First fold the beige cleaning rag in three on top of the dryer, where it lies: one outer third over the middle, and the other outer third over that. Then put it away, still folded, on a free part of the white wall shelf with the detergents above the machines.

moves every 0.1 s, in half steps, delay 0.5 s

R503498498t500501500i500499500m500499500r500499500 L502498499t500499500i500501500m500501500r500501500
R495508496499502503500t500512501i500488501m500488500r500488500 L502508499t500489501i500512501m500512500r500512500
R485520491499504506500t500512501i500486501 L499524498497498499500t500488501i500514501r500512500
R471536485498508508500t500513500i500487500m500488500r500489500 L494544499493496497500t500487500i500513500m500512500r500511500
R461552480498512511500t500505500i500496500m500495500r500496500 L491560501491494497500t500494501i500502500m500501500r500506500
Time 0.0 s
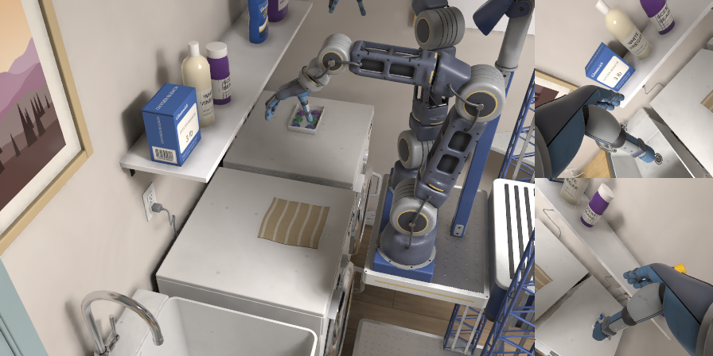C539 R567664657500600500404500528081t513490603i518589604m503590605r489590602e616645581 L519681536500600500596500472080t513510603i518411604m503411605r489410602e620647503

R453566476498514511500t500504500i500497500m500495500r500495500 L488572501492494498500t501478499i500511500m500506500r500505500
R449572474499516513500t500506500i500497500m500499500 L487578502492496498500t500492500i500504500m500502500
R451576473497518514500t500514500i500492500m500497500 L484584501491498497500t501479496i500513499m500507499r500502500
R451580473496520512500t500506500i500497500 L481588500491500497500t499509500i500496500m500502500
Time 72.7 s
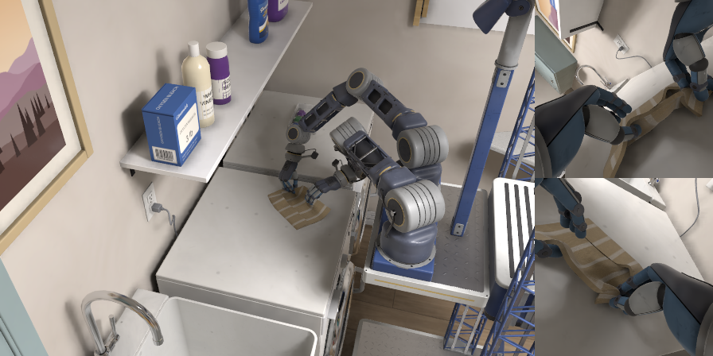C539 R527836643528595486424513436000t513532605i518543606m504541603r491533599e588731658 L543829622446584491568550553020t513477604i517445605m504443605r489446603e568740593

L503502501t500496500i500505500m500505500r500505500
L503500501t499496500i500506500m500505500r500505500
Lt499496500i500506499m500505500r500505500
L503498498t500496500i500506498m500505500r500503500
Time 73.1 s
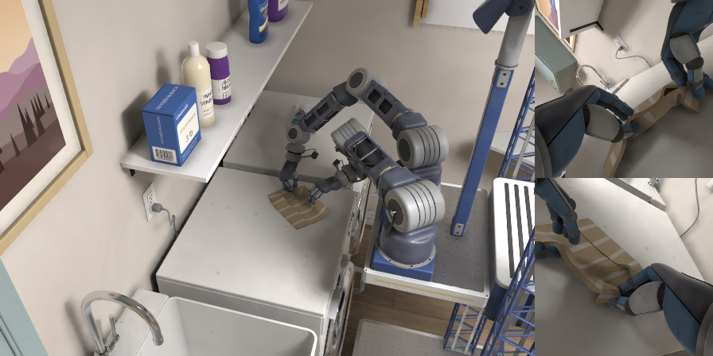C539 R527836643528595486424513436000t513532605i518543606m504541603r491533599e588731658 L544830623446584491568550554009t513472604i517451605m504449605r489454602e569741594

Lt500495500m500505500
Lt500493500m500505500
Lt501494499i500501500m500501499
Lt502486495i499507497m500505497
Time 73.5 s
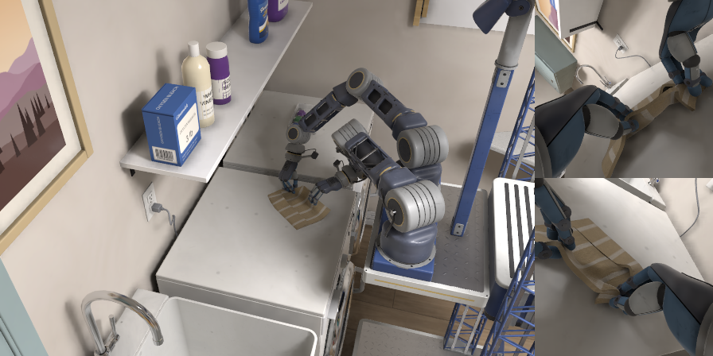C539 R527836643528595486424513436000t513532605i518543606m504541603r491533599e588731658 L544830623446584491568550553001t513469604i517456606m504455605r489460602e570741594

Lt503479491i499512495m501507496
Lt503476489i498514494m501508496
hold
hold
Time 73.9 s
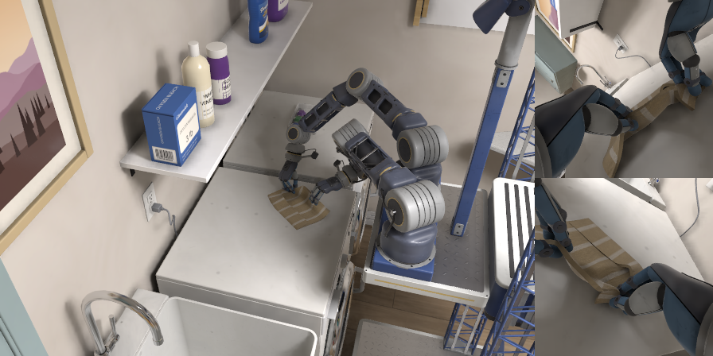C539 R527836643528595486424513436000t513532605i518543606m504541603r491533599e588731658 L545830623446584491568550553000t512468606i518458605m503459607r489462602e570741594

Li495512495
hold
R498496504497500499500 L500500500502500496500
R495496511496500498500 L498500501504502495500t504479491i500514494
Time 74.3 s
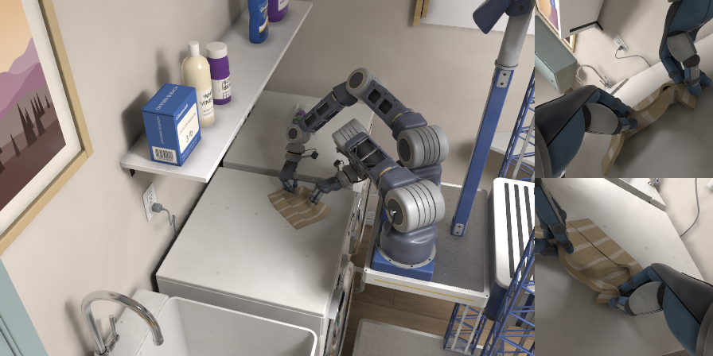C539 R527836643528595486424513436000t513532605i518543606m504541603r491533599e588731658 L545830623446584491568550553000t513465605i521459605m504460605r489462602e570741594

R493496512496500498500 L497500499504502495500
R493494512496500498500 L497502499504502492500
R493494512 L498500501504502492500
R493496512496500498500t506541473i497474485m501490495r500501500 L500500500504502495500
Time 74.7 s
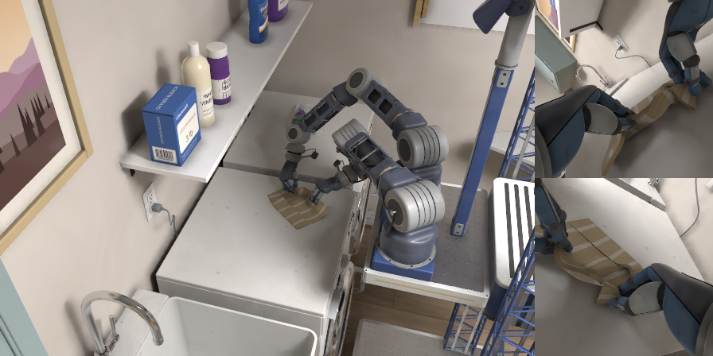C539 R527836644529595485424513436000t513532605i518543606m504541603r491533599e588732658 L545831624447584491569549554000t510464604i515458605m504460605r489462602e569741594

R496496508494500499500t503528485i498486493m500499499r498509503
R499494503496502501500t500501498i500509501m500514502r497523505
R502492503496502501500t499482500i500521500m501523502r498531504 Lm500507496
R502490503494502502500t499477500i499520499m501520500r500526501
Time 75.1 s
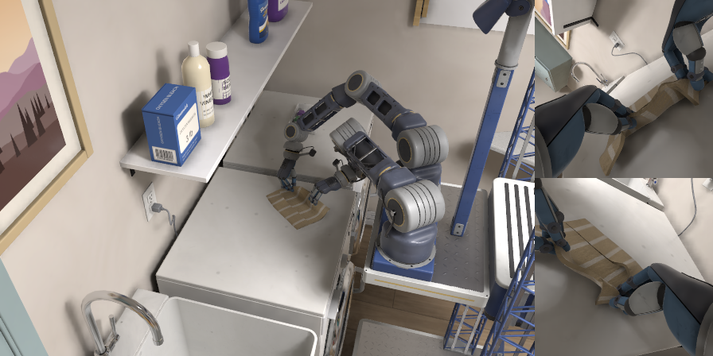C539 R526836646530594483425512435000t513532605i518543606m504541603r491533599e586734658 L544831624451587494572544554000t512465605i519458605m504460605r489462602e567739593

R504490502494502502500i499516499m501514500r502513499
R504486502494502502500t500492500i500507499m500505500r501507499 L499498498502500499500t503478490
R502482506493502500500i500502500r500503500 L498496497504502492500
R500478507490502499500 L496492493508504487500
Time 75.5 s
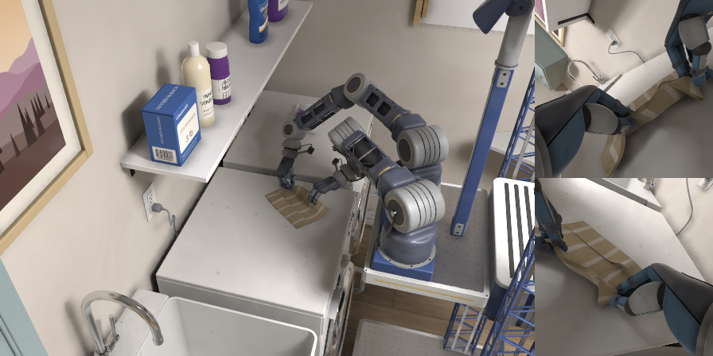C539 R525835648530593479424510435010t513530604i518552607m503555606r488552603e586736658 L544831624452588496572543554000t512465605i519458605m503460605r489462602e567739593

R500474507490502499500 L493490493510506486500
R503472508491502501500 L492488491511506483500
R506472506492504503500 L490488492514506481500
R511474502492504503500 L488488489515506478500
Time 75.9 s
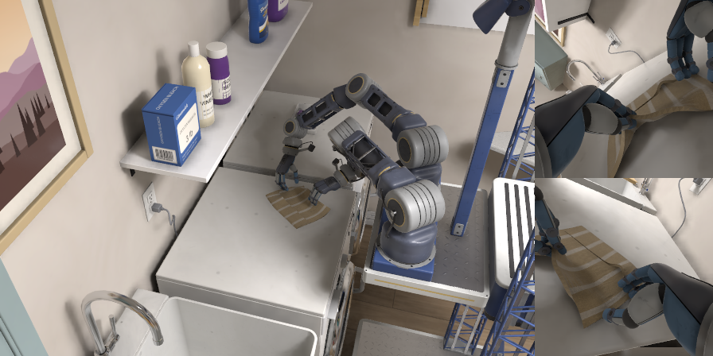C539 R525832649529592474423506436043t513512604i518567605m503567605r490567602e588737658 L544831624454589497574540554000t512465605i519458605m502461605r489462602e565737592

R516474502492502503500 L488488489515506478500
R514478500495502503500 L491490489512506482500
R509486499 L494494492508504490500
L499496496
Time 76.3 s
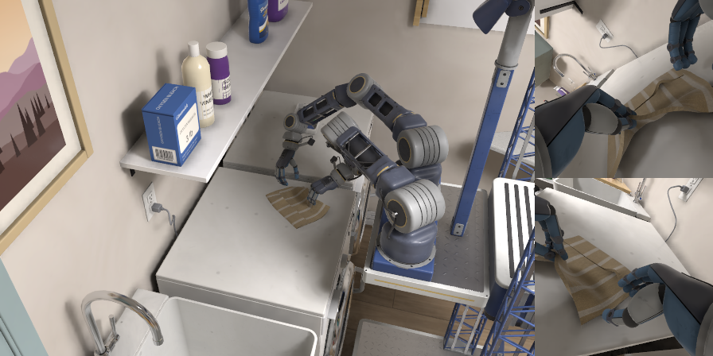C539 R525827651528590467422502437043t513512604i518567606m503567605r489567602e590737659 L542830623464593505580528554000t512465605i519458605m502461605r489462602e557729588

hold
hold
hold
L501498497501500497500
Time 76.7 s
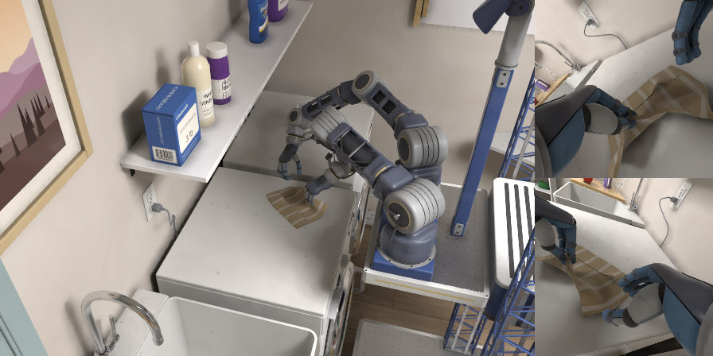C539 R528823651526589463421497439043t513512604i518567606m503567605r489567602e594735660 L540828622478596516585511552000t512465605i519458606m502461605r489462602e549722583

R496490498503500501500 L495492496504502492500
R491480497506498501500 L490484492508504487500
R487474494508498502500 L486480486512506482500
R486476493510498501500 L482482483514506481500
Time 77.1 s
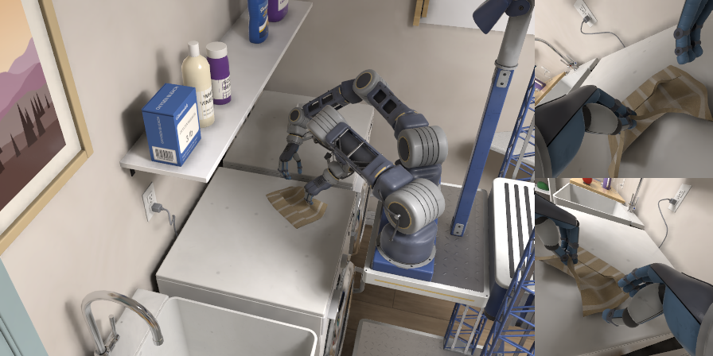C539 R528823651526589463421497439043t513512604i518567606m503567605r489567602e594735660 L540828622478596517585510552000t512465605i519458606m502461605r489462602e549722583

R486480493512498500500 L479486483514506481500
R487484492512498499500 L477490484513506480500m502507497
R487486492510498501500 L477492484513506480500
R489488491508498502500 L480496484511506483500
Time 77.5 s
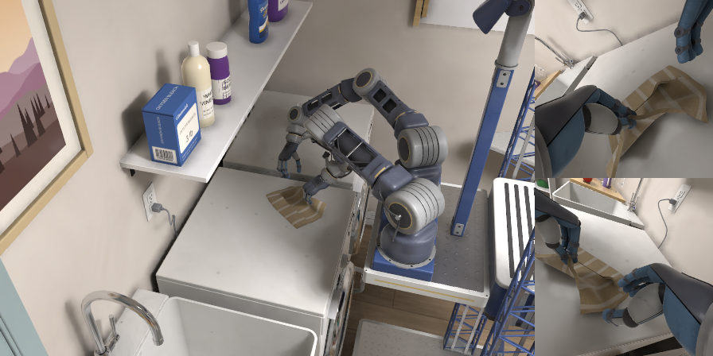C539 R526820651526590465421499438043t513512604i518567606m503567605r489567602e593731660 L539826621486597521586502550000t512465605i519458606m502461605r489462602e544717577

R493494493506498501500 L490498488506504491500
L497496495
hold
L502498499
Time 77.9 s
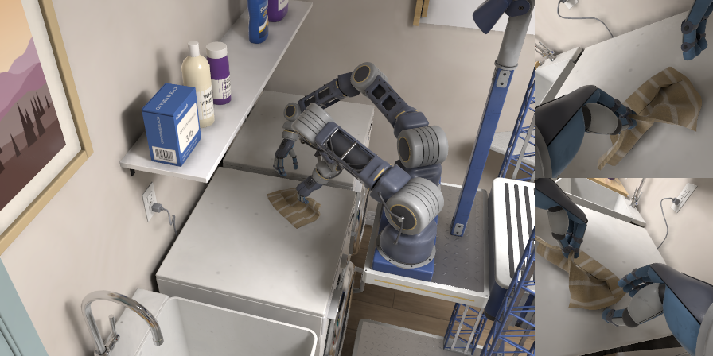C539 R522816650526593474422504437043t513512604i518567606m503567605r489567602e590725659 L534823618504594533587481545000t512464605i519458606m502461606r489462602e534711567

hold
hold
hold
hold
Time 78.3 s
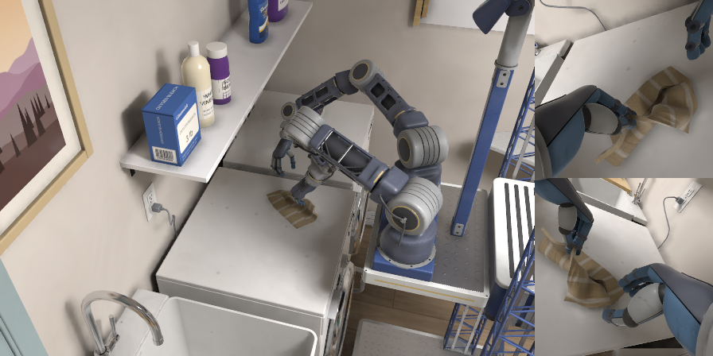C539 R521816649526594477423506436043t513512604i518567606m503567605r489567602e590724658 L532823616508593535587477543000t511464605i519458606m502461606r489462602e532710564

hold
hold
hold
R509504492490506507500t500491500i500509500m500509500r500509500
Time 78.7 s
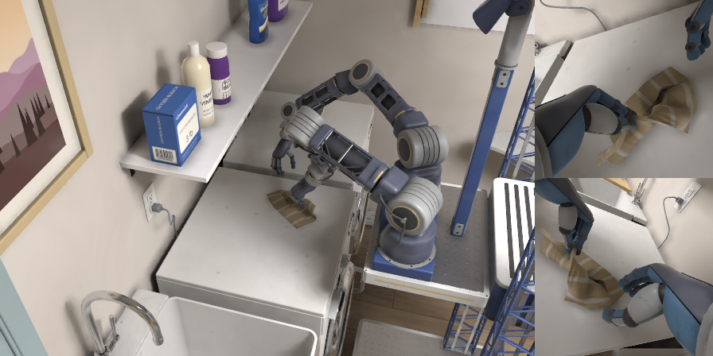C539 R521816649526594477423505436043t513512604i518567606m503567605r489567602e590724658 L532823616508593535587477543000t511464605i519458606m502461606r489462602e532710564

R516512485481510515500
R521516481476512518500
R520518480476514521500 Le494506494
R519520478474514522500
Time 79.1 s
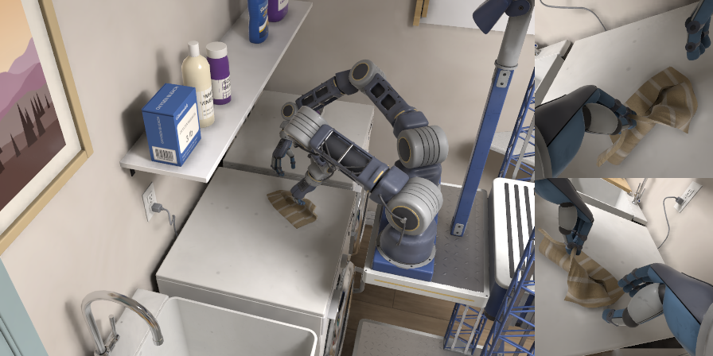C539 R521816649526594477423505436043t513512604i518567606m503567605r489567602e590724658 L532823616508593535587477543000t511464605i519458606m502461606r489462602e532710564

R519520478474514519500
R516522477476514518500
R513524477479512519500 L501498497
R508528473487510516500
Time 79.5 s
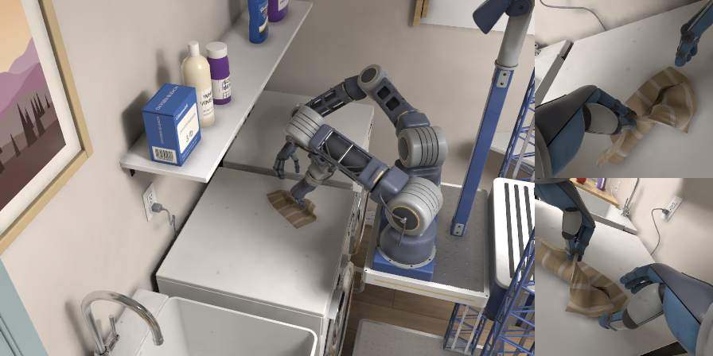C539 R525820644509590457418482446060t513503604i518575606m503576605r489576602e601734662 L532823616508593535587477543000t511464605i519458606m502461606r489462602e532711563

R504532473492508510500
R501530476494506509500
R500528478496504508500e514546488
R500522486
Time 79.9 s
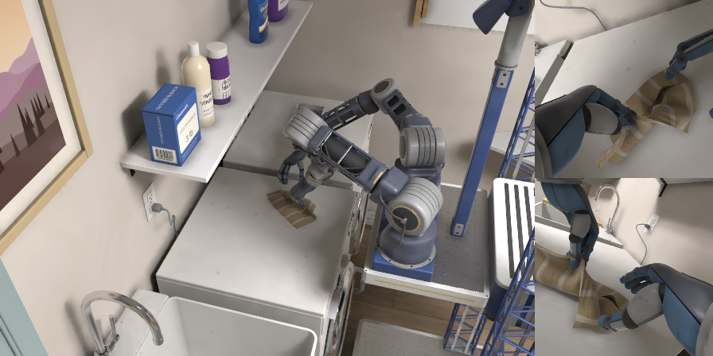C539 R527824640493582443417464457060t513503604i518575606m503576605r489576602e613749662 L532823616508593535587477543000t511464605i519458606m502461606r489462602e531711563

R498518489
hold
R502502499 L503498501
R503500508 L511502505497498507500
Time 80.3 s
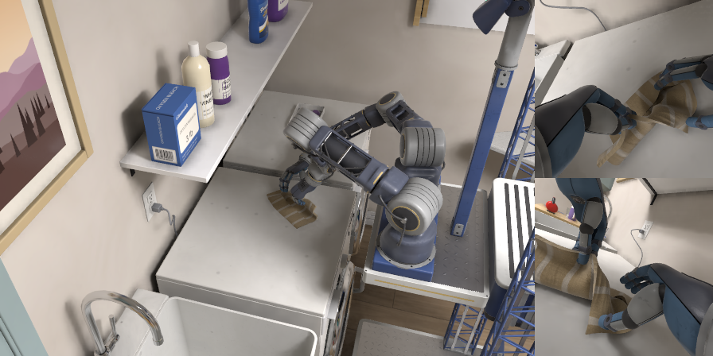C539 R527832634484578439418455464060t513503604i518575606m503576605r489576602e617760660 L532823616508593535587477543000t511464605i519458606m502461606r489462602e531711563

R504500517 L518504510493496512500
R504500521t497497500 L522504512492496513500
R505500523 L523504513490496514500
R504500524t496496500 L523506513491494515500
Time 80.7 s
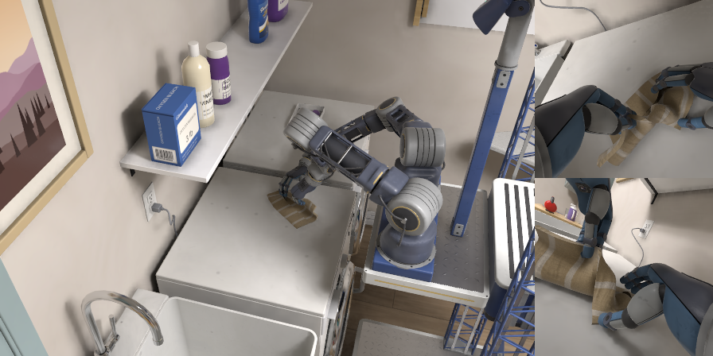C539 R526834634484578439418456464058t514505605i518575606m503576605r489576602e617762660 L532823617508593535587477543000t511464605i519458606m502461606r489462602e531711563

R502500525 L523508513491494515500
R499500524t495495499 L522510512489494517500
R499500524 L522510512488496518500
R497500524t494494499 L522512512489496517500
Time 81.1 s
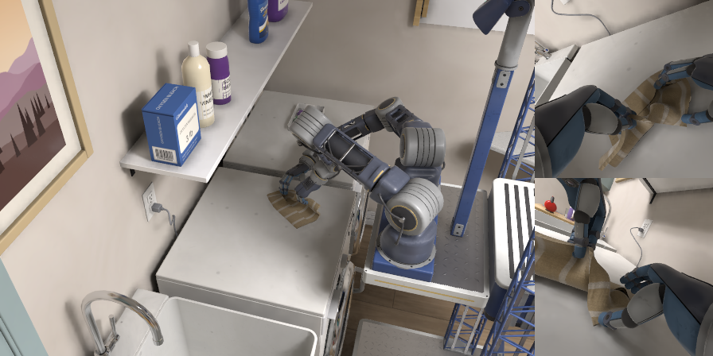C539 R527834638484578439418456464058t515505605i518575606m503576605r489576602e616762660 L536825619498596529588488546000t511465605i519458605m502461606r489462602e538714571

R495500522 L521512510489494517500
R495500522t494494499 L518512510489494517500
R494500520 L515512509490496514500
R496500512t493494499 L509506503494498509500
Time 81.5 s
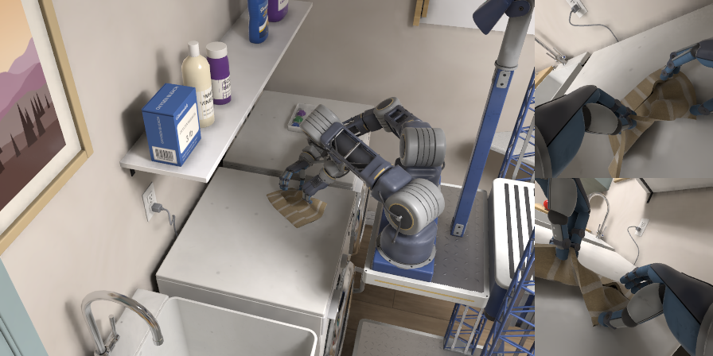C539 R527834644485578439418456464058t514505605i518575606m503576605r489576602e614762659 L540827622485597521586503550000t511465605i519458605m502461606r489462602e546720580

L504500499
hold
hold
R507502500t493495499 L500494500504502495500
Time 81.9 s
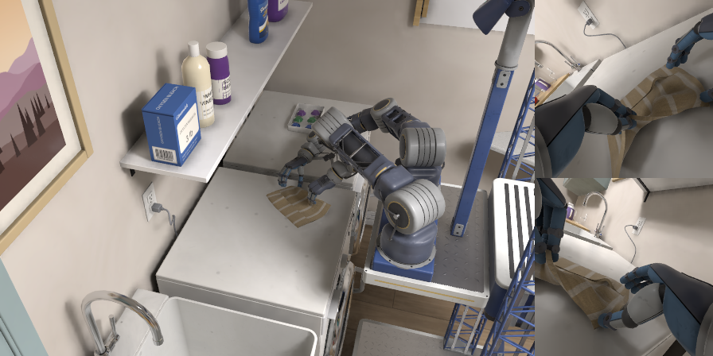C539 R525834649485578439418456464060t514503605i518575606m503576605r489576602e611763659 L544830624473595512583517553000t511465605i519458605m502461606r489462602e555727587

R512502504 L499492503508504490500
R516502506 L498492504508504487500
R516502506 L498490504508504487500
R515502505t494494498 L499488503508504487500
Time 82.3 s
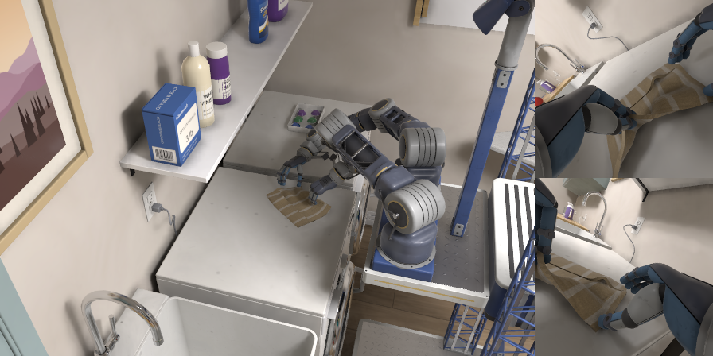C539 R525833649485578439418456464060t514503605i518575606m503576605r489576602e610763659 L544830625472595512583518553000t511465605i519458605m502461606r489462602e556728587

R515500505t494493498 L499490503509504489500
R514492503 L500494500506502494500
R513484501
R518482495t497495499
